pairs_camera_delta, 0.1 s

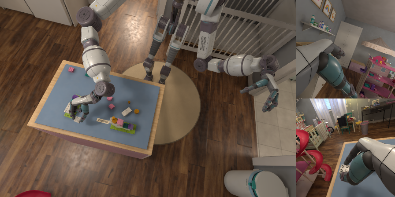R -414 114 908, -30 88 36, -94 -33 3, 13, tips 21 34 153, 23 81 155, 9 55 79. L 568 3 829, -77 62 12, -40 -62 67, 119, tips 21 13 152, 30 -130 154, 6 -130 154. Base. Camera 1022, 11 -39 -91

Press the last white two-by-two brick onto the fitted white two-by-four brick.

R: position x=-35 y=-38 z=-8 rotation rx=+0.1 ry=-0.4 rz=-0.9 grip=-13 thumb thumb_x=+1 thumb_y=+13 thumb_z=-3 index index_x=+2 index_y=-13 index_z=-3 middle middle_x=+0 middle_y=+0 middle_z=+0 | L: position x=+0 y=+0 z=+0 rotation rx=+0.0 ry=+0.0 rz=-0.1 | base forward=+0 left=+0 turn_left=+0.0
